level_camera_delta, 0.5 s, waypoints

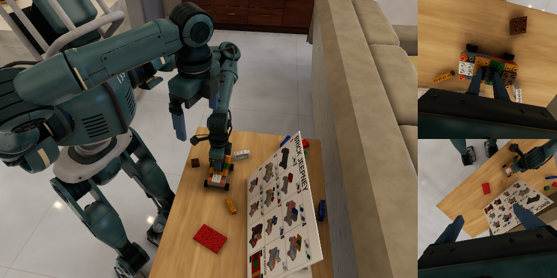R -37 424 493, 0 100 0, 56 0 83, 110. L 11 853 724, 0 100 0, 23 0 97, 25. Base. Camera 929, -2 70 71, 100 3 0

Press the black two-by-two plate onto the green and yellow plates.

R500500500 L500501500501500501515 B500500500
